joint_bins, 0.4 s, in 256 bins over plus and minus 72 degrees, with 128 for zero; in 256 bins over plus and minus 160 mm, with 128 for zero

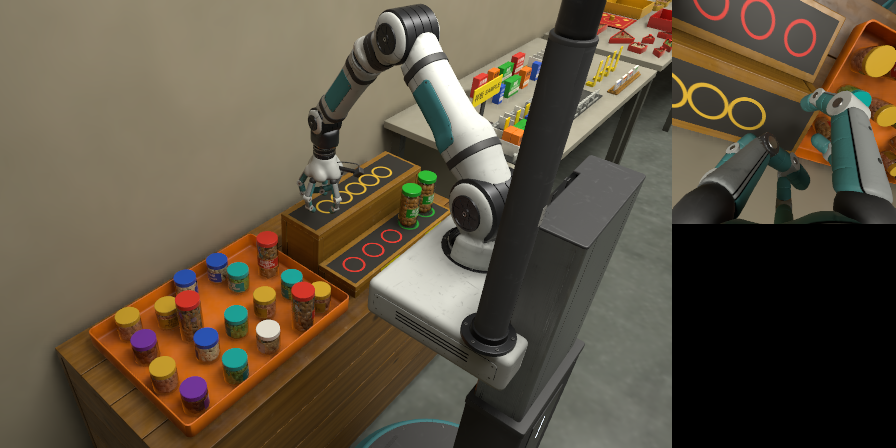R joints 16 45 98 0 37 -72, 593 -155 218, 0 -1 -100, 55 83 0, 63, tips 0 28 100, 42 -14 147, 26 37 147, -27 37 146, -43 -14 147. Torso joints 781. Base. Camera -261 839 1141, 50 -62 -61, -76 -65 4

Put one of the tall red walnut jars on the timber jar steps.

111 135 119 128 130 163 102 128 128 128 128 128 128 128 128 128 128 128 128 128 128 128 128 128 128 128
